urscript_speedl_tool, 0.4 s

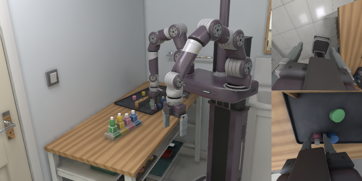R 101 708 1695, 0 100 0, 51 0 86, 43. L 146 530 1006, 0 100 0, -58 0 82, 94. Base. Camera 742, -2 32 95, 100 5 0

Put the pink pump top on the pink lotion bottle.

speedl(in_tool([-0.001, -0.001, 0.020, 0.00, 0.00, 0.00]), a=5) # right
rq_move(139) # right
speedl(in_tool([0.000, 0.000, 0.000, 0.00, 0.00, 0.00]), a=5) # left
rq_move(0) # left
set_base([0.000, 0.000, 0.000])
